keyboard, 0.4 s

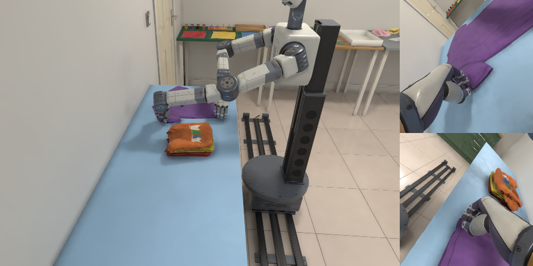R 139 802 1401, 0 100 4, -8 4 -100, 0, tips 17 44 122, 21 59 125, 4 58 125, -13 57 121, -28 58 110. L -182 802 1341, -7 99 8, 1 8 -100, 0, tips 16 -43 122, 21 -57 124, 4 -58 124, -12 -56 122, -28 -58 109. Base. Camera 816, 0 55 84, 100 -1 0

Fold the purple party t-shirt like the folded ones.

R> r2 s4 i3 l1 z3 thumb -1 -10 3 index 0 5 1 middle 0 3 1 ring 0 4 0 little 0 3 0 L> r1 s5 i1 z3 thumb -1 10 3 index 0 -6 2 middle 0 -4 1 ring 0 -5 0 little 0 -5 0
